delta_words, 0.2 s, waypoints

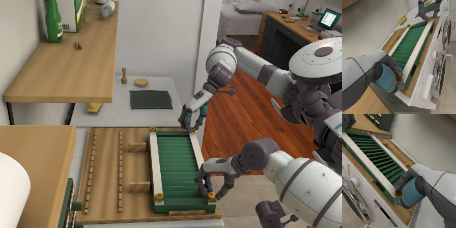R 147 745 1255, -3 100 -2, -89 -3 -46, 19, tips 20 38 153, 33 78 154, 8 77 154. L 191 743 844, -3 100 0, 84 3 -55, 17, tips 23 -40 152, 33 -75 153, 9 -79 154. Base. Camera 825, 3 48 88, 100 -7 0

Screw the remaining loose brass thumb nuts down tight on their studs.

R up 1 near 2 cw 38 close 15t504509498i500496499m500496499 L left 1 near 2 tipaway 1 cw 34 tipright 1 close 15t497491497i499503499m499506498 B500500500
